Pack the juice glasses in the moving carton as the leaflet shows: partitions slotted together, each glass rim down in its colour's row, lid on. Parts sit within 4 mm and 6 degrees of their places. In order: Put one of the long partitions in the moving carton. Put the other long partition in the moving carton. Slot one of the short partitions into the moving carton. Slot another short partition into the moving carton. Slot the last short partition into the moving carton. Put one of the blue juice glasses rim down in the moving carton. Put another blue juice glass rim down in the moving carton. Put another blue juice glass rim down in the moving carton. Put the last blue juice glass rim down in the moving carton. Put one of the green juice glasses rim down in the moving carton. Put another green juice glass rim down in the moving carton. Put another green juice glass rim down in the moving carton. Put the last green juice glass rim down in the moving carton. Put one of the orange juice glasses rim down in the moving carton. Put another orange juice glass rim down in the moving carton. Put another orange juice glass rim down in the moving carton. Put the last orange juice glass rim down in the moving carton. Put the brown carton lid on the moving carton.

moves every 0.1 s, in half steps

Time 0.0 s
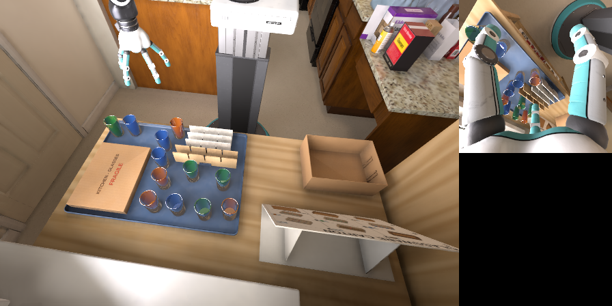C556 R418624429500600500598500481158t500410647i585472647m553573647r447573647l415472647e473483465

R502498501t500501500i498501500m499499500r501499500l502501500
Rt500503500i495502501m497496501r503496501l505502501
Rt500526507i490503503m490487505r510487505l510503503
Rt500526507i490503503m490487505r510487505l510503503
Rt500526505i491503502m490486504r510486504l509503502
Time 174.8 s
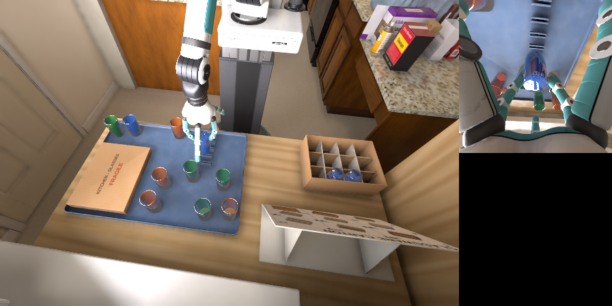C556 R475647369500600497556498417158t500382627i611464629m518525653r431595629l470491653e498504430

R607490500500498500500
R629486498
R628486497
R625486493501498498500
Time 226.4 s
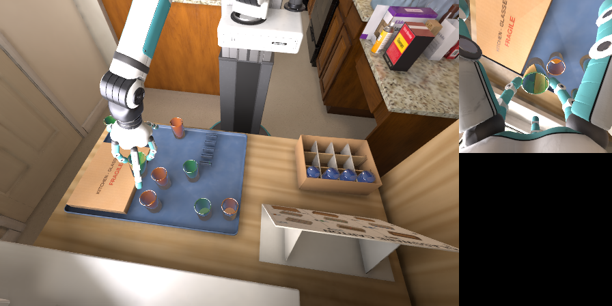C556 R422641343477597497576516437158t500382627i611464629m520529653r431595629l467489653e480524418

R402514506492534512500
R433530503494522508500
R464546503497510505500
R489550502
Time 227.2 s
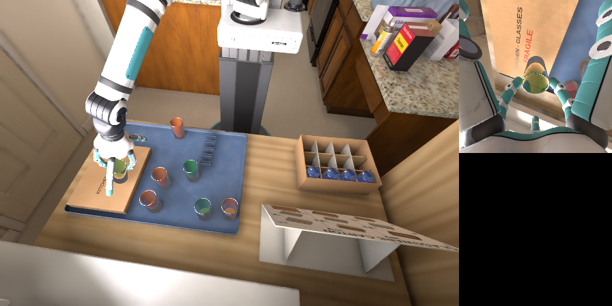C556 R406654344471596498562517424158t500382627i611464629m520529653r431595629l467489653e472537415

hold
hold
R503498502
R504498501
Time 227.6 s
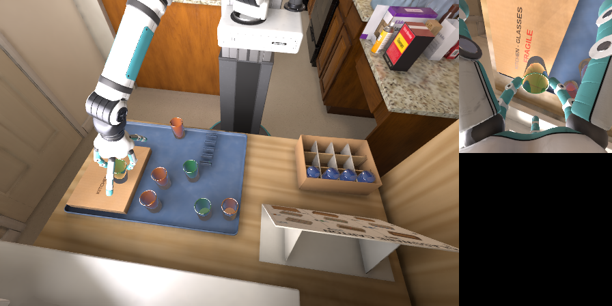C556 R406654344471596498562517424158t500382627i611464629m520529653r431595629l467489653e472537415

hold
hold
hold
R502510504
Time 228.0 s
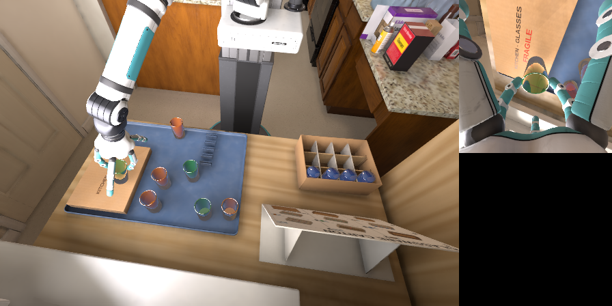C556 R406654343471596498562517424158t500382627i611464629m520529653r431595629l467489653e473537415

R503520507
R500522510
R499514512
R500506522
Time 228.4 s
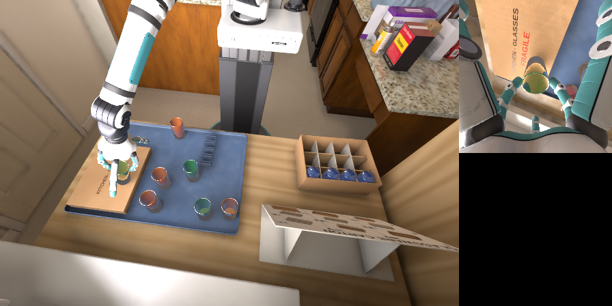C556 R406659345471596498562517424158t500382627i611464629m520529653r431595629l467489653e472539415

R499502531
R498500542
R498502549
R497508554501500496500
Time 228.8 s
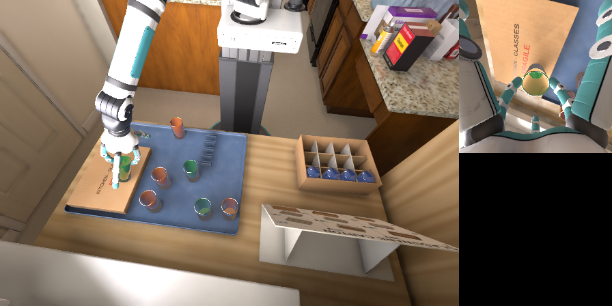C556 R406659352471596498562517424158t500382627i611464629m520529653r431595629l467489653e471534418

R494514556500500493500
R494518549501500488500
R496522541502500487500
R498526535501500488500
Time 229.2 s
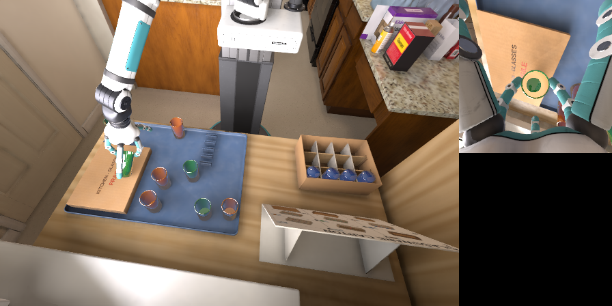C556 R405663363478598498563513424158t500382627i611464629m519529653r431595629l468489653e467533421

R499528531501500491500
R499526523500500500500
R500524517500500507500
R503520514500500507500
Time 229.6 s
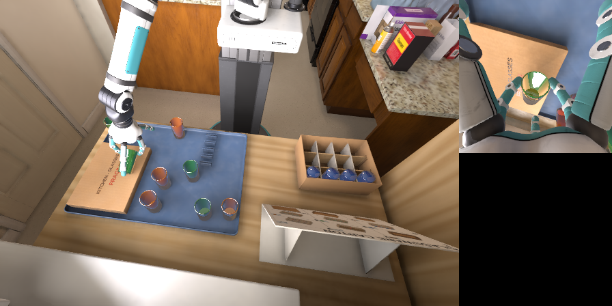C556 R404670368479598498564512424158t500382627i611464629m519529653r431595629l468489652e465535422

R503516509
R501510506
R501506506
R501502503
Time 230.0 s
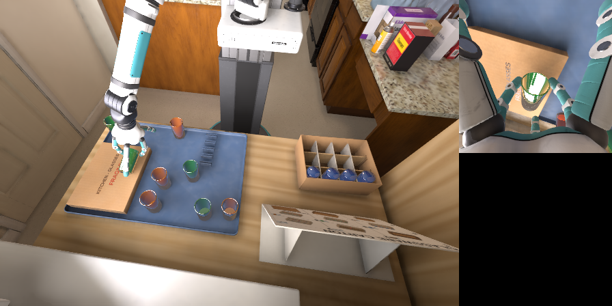C556 R404673370478597498563513424158t500382627i611464629m519529653r431595629l468489652e464536422

hold
hold
hold
Rm503503499l496499499
Rm504503499
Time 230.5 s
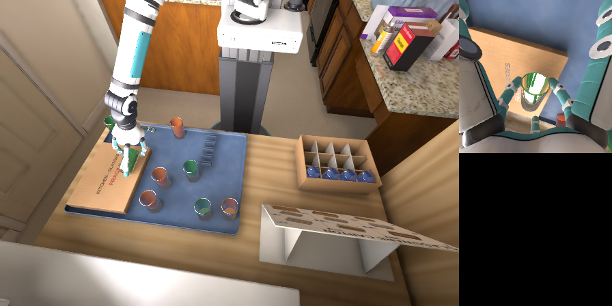C556 R404673370478597498563513424158t500382627i611464629m519529653r431595629l468489652e464537422

Rl496499499
Rm503503499l497499499
Rm500501499l499500499
Rm500500499
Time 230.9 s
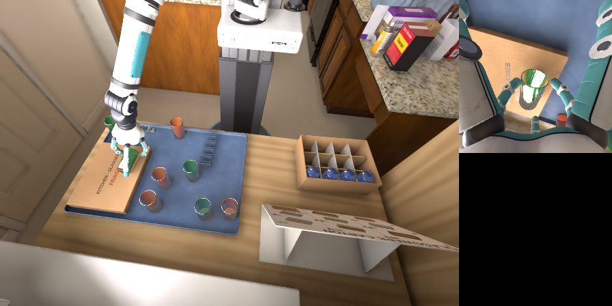C556 R404673369478597498563513424158t500382627i611464629m523533651r431595629l464488651e464536422

Rm499499499
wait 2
R497500479499508502500
R494502455499518502500
R491506438500524500500l500500499
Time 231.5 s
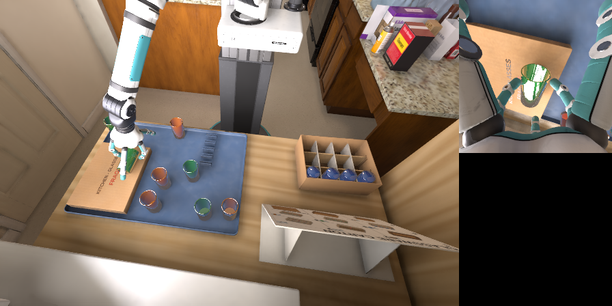C556 R403673365477597500558513420158t500382627i611464629m522531650r431595629l464488651e465540419

R492506434500526500500m502502499l497499499
R493504447500522500500m503503499l496499499
R496500463500514500500m503503499l496499499
R498498482499508502500m502502499l497499499
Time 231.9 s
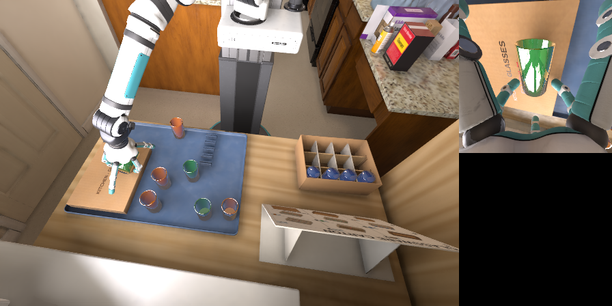C556 R402675353478597504545514412158t500382627i611464629m524534649r431595629l461487649e465551414

Rm501501499l498500499
Rm500500499l500500499
Rm500499499l501500499
Rm500499499l501500499
Rm500499499l501500499
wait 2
Rm497497501l504501501
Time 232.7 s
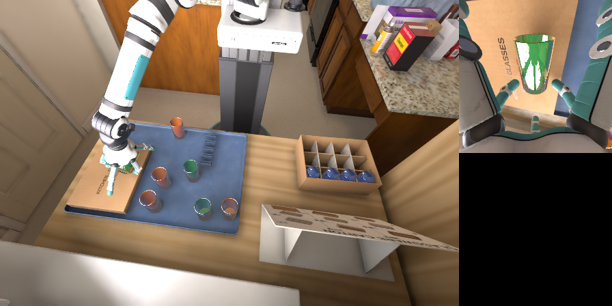C556 R401675352477597504544514411158t500382627i611464629m524533647r431595629l461487647e465551414

hold
Rm497497501l504502501
Rm498496501l504502501
Rm498496501l504502501
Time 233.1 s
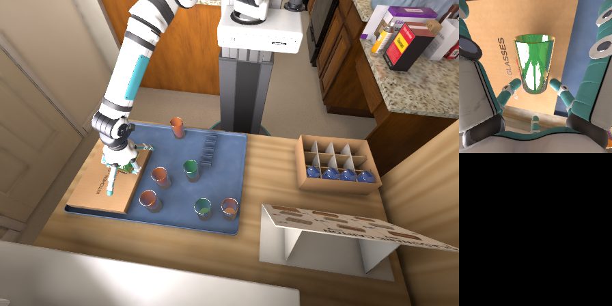C556 R401675352477597504544514411158t500382627i611464629m521530649r431595629l466489648e465551414

Rm498496501l504501501
Rm497497501l504501501
Rm497497501l504501501
Rm497497501l504501501
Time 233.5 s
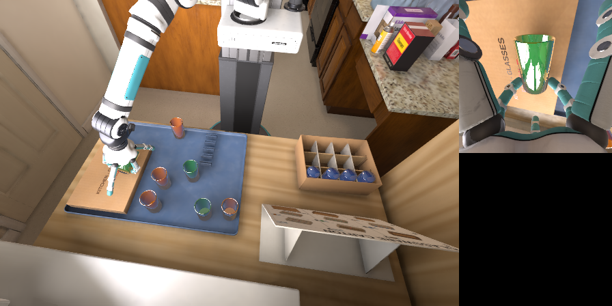C556 R401675352477597504544514411158t500382627i611464629m519526650r431595629l469490650e465551414

Rm497496501l504502501
hold
Rm497497500l504503500
Rm497497500l504503500
R502498501m496496500l504504500
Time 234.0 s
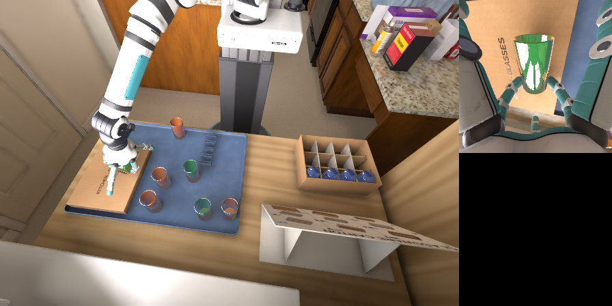C556 R401675352477597504544514411158t500382627i611464629m518524652r431595629l469490653e465551414

R501494503499500497500l505504500
R500486507500500493500
R498478511498500489500
R497470515496500481500
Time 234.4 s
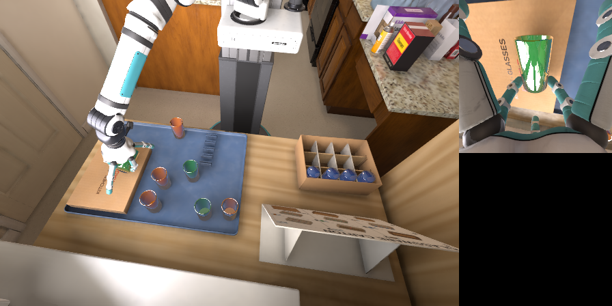C556 R401672353482598503544511411158t500382627i611464629m518524653r431595629l469491654e464550415

R500464522495500475500
R501460527495500475500
R502460533497500479500
R505464539499500487500
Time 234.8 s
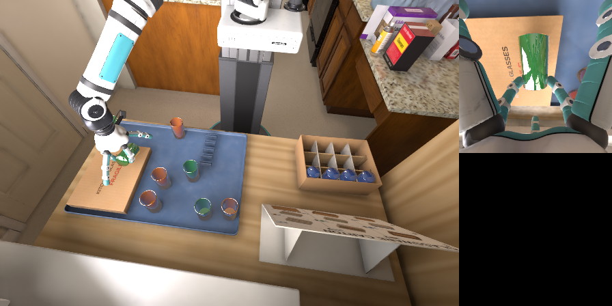C556 R402665358499600500545501411158t500382627i611464629m518524653r431595629l469491654e461545420

R507470543
R509476547
R510482550503500499500
R510490550
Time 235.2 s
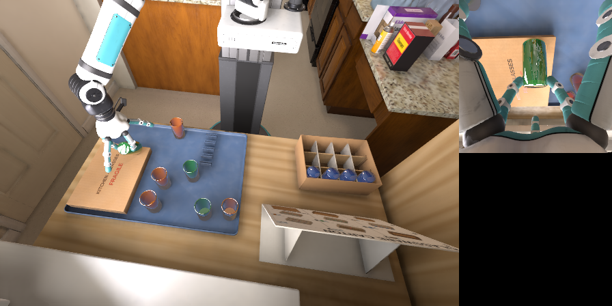C556 R403660368501600500545500411158t500382627i611464629m518524653r431595629l469491654e461536425

R509498547503500499500
R509504544504500501500
R507506539
R505504525503500499500
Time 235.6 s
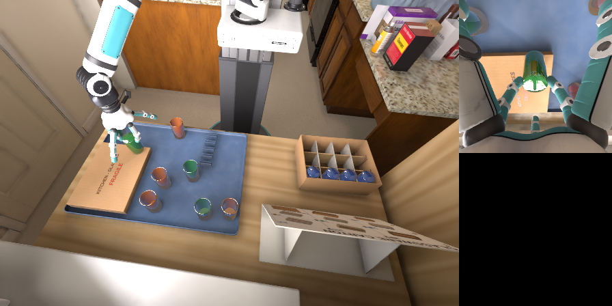C556 R404660376501600502545502411158t500382627i611464629m518523653r431595629l469491654e461531429

R502498511
R501488506
R505476503
R516462501500498500500
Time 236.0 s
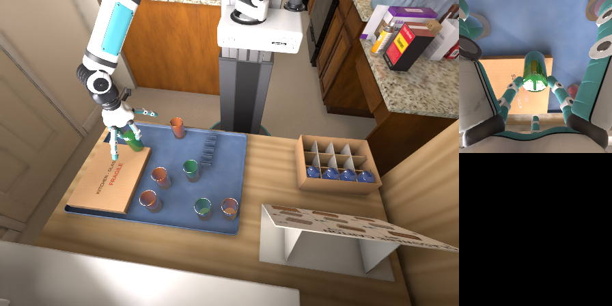C556 R405659379501600503545502411158t500382627i611464629m518524653r431595629l469491654e461530429

R536454497500496500500
R575462493498492499500
R610476490498486499500
R626484489500484500500
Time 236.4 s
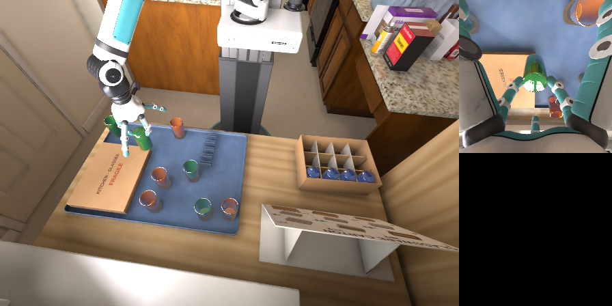C556 R420652377501600503551502414158t500382627i611464629m518524653r431595629l469491654e470519430

R629486488500486500500
R629486488500486500500
R628484490499484497500
R626484489499484497500
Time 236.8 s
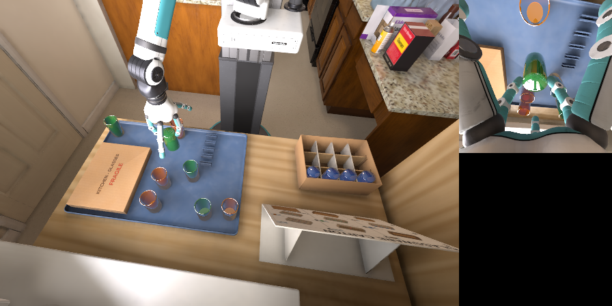C556 R447649374500600503560502420158t500382627i611464629m518524653r431595629l469491654e484510430

R626486489498486499500
R626486489498486499500
R628486490499486497500
R626486489499484497500
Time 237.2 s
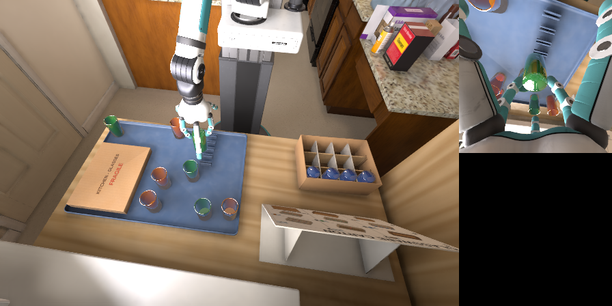C556 R475646372500600502569501427158t500382627i611464629m518524653r431595629l469491654e498504430

R626486489499484497500
R626484489499486497500
R626484489498486499500
R626486489498486499500
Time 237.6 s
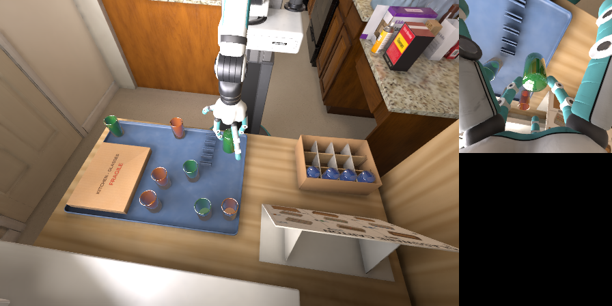C556 R503644369500600502576501436158t500382627i611464629m518524653r431595629l469491654e511501431

R626486489499486497500
R624486488499484497500
R624486488499484497500
R624486488499486497500
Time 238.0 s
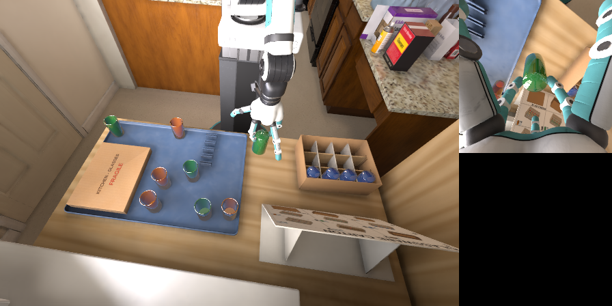C556 R530641366500600501583501445158t500382627i611464629m518524653r431595629l469491654e523501431

R624484488499486497500
R625484490498484499500
R626486489498484499500
R624486488499486497500
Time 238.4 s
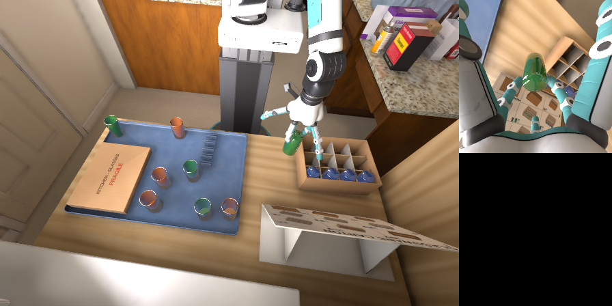C556 R558639363500600501589501455158t500382627i611464629m518524653r431595629l469491654e535503431

R624484488499486497500
R623484489498486499500
R623484489498484499500
R623486489499484497500
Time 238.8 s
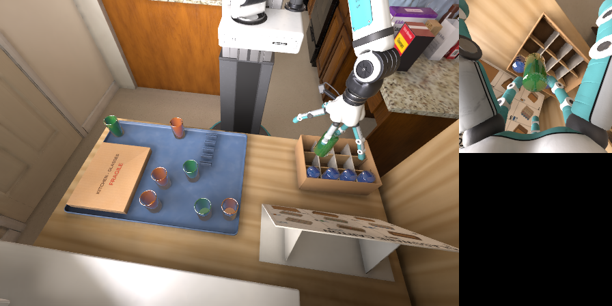C556 R582636361500600500593501463158t500382627i611464629m518524653r431595629l469491654e547508429

R620488490499486497500
R602498492498488499500
R578508495498490499500
R542524499
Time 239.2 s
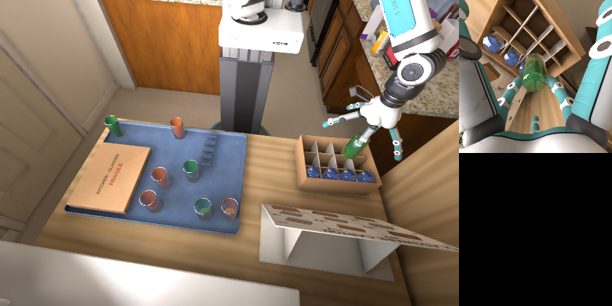C556 R606635358500600500596500473158t500382627i611464629m518524653r431595629l469491654e558516427

R512534501
R497524501
hold
hold
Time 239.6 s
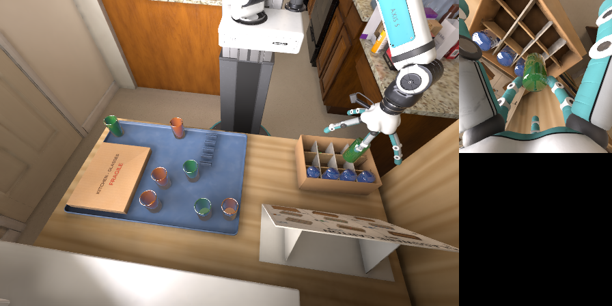C556 R610641358500600500597500474158t500382627i611464629m518524653r431595629l469491654e560519425

hold
hold
hold
hold
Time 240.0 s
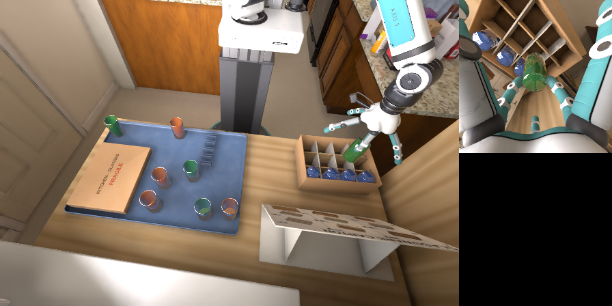C556 R610641358500600500597500474158t500382627i611464629m518524653r431595629l469491654e560519425

hold
hold
R497496505
hold
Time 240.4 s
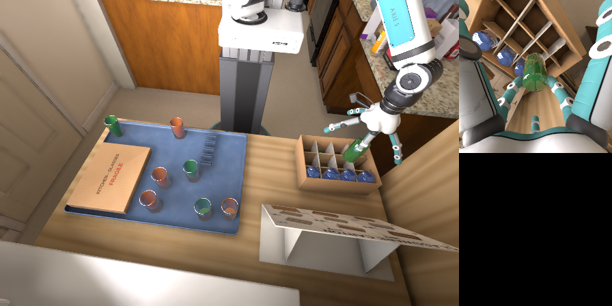C556 R610641358500600500597500474158t500382627i611464629m518524653r431595629l469491654e560519425

hold
hold
R498512503
R499524504
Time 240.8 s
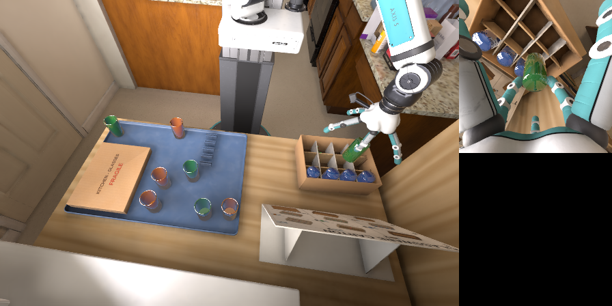C556 R610642358500600500597500474158t500382627i611464629m518524653r431595629l469491654e560520425

R501530503
R499528502
R498526503
R498518503
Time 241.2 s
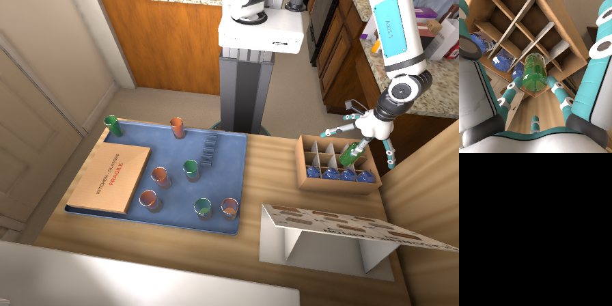C556 R610649358500600500597500474158t500382627i611464629m518524653r431595629l469491654e562523423

R499508502
R499502502
hold
hold
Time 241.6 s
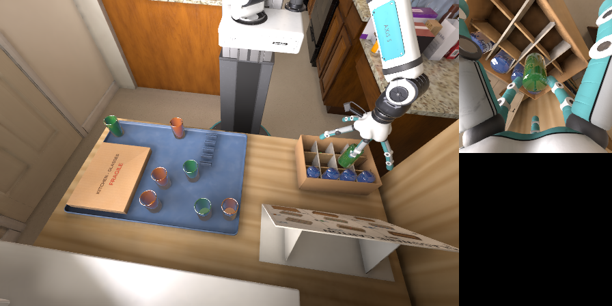C556 R610651358500600500597500474158t500382627i611464629m518524653r431595629l469491654e562524423

hold
R496498502
R496500502
R497506501
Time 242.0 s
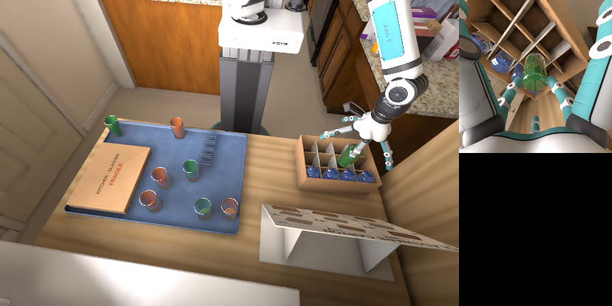C556 R610651358500600500597500474158t500382627i611464629m518524653r431595629l469491654e562524423

R499512502
R498508503
R498500503500498500500
hold
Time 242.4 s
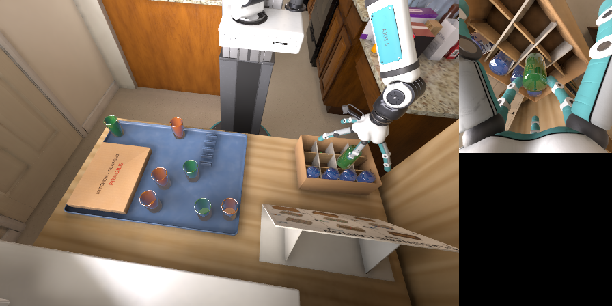C556 R610653358500600500597500475158t500382627i611464629m518524653r431595629l469491654e562525422

R499496502500500500500
hold
hold
hold
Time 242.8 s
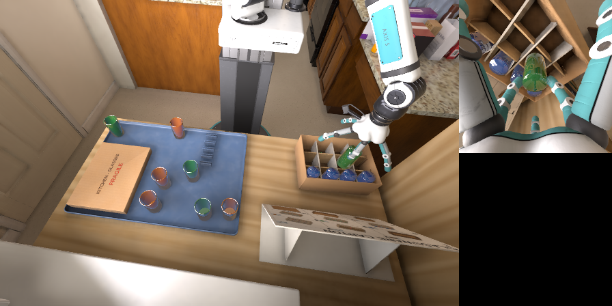C556 R610653358500600500597500475158t500382627i611464629m518524653r431595629l469491654e562525422

R498516503
R498534503
R498544503
R499542502
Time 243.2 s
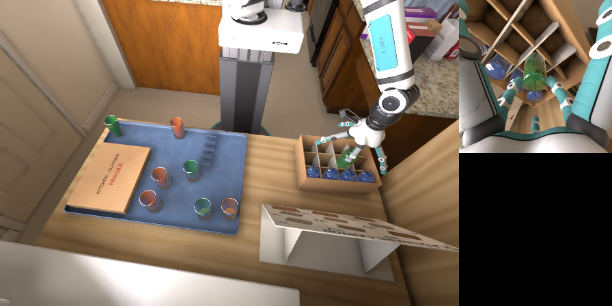C556 R610659358500600500597500475158t500382627i611464629m518524653r431595629l469491654e564529420

R498540503
R498534503
R499522502
R498514503
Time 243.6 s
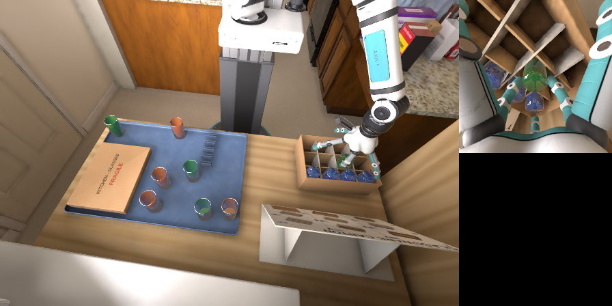C556 R610667358500600500597500475158t500382627i611464629m518524653r431595629l469491654e565534418

R497506501
hold
R499500502
hold
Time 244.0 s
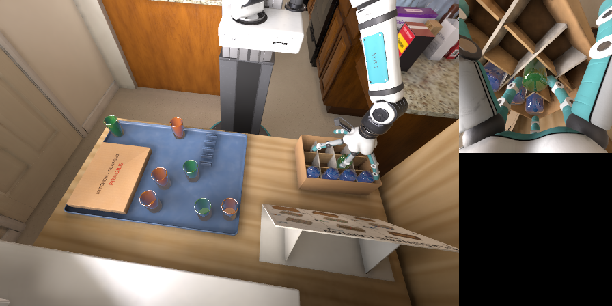C556 R610668358500600500597500475158t500382627i611464629m519523653r431595629l469491654e565535418

hold
Rm502504500l496499500
hold
Rm501505500l496498500
R498498503m502504500l496498500
